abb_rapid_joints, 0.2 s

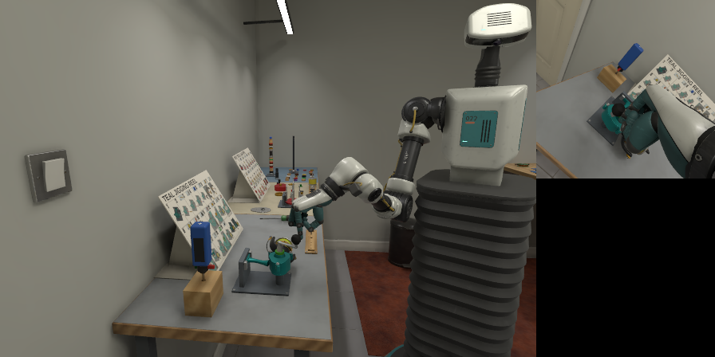R joints 19 4 102 -29 -82 39, 519 -346 960, 15 -15 -98, 70 -69 21, 0, tips 21 44 81, 17 47 124, 6 43 75, -10 40 66, -22 39 60. Torso joints 390. Base. Camera 1200 100 1300, -76 -62 -21, -63 78 -2
MoveAbsJ [18.7,4.0,102.0,-28.7,-82.2,38.6], vmax, fine, tool0;
g_MoveTo 0.0;
Set_thumb [21.0,43.7,80.6];
Set_index [17.4,46.8,124.2];
Set_middle [6.3,43.5,74.5];
Set_ring [-10.0,40.0,66.2];
Set_little [-22.2,39.0,59.8];
Set_torso [389.7];
Set_base [0.0,0.0,0.0];

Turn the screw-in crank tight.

MoveAbsJ [17.9,5.8,106.4,-26.7,-85.8,37.3], vmax, fine, tool0;
Set_thumb [21.8,44.4,80.3];
Set_index [16.5,50.9,125.9];
Set_middle [6.2,42.9,75.2];
Set_ring [-10.0,40.0,66.1];
Set_little [-22.2,39.1,59.8];
